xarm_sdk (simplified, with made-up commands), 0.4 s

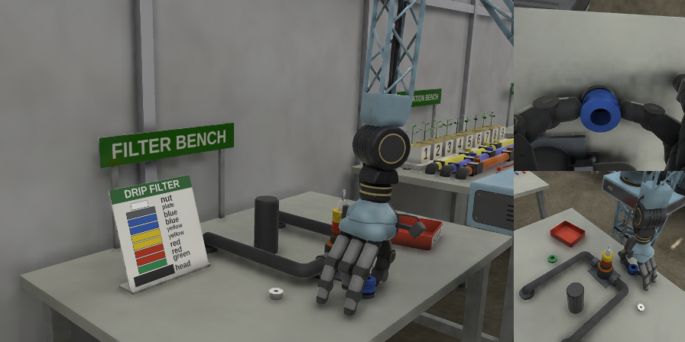R 329 299 15, 0 9 -100, -5 99 9, 39, tips 0 -31 158, 30 95 177, 0 31 160, -30 95 176. Camera -202 1107 448, 70 -68 -21, -69 -72 1
arm.set_servo_cartesian([328.9, 299.1, 14.7, 174.9, 0.2, -177.3])
arm.set_gripper_position(220)
arm.move_thumb(0.0, -31.3, 158.0)
arm.move_index(30.3, 94.9, 176.5)
arm.move_middle(0.0, 31.4, 160.2)
arm.move_ring(-30.3, 95.2, 175.9)

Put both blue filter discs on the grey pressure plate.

arm.set_servo_cartesian([329.0, 299.3, 16.5, 174.9, 0.2, -177.3])
arm.set_gripper_position(263)
arm.move_thumb(0.0, -37.1, 158.0)
arm.move_index(30.3, 94.5, 176.7)
arm.move_middle(0.0, 35.8, 161.1)
arm.move_ring(-30.3, 94.9, 176.1)
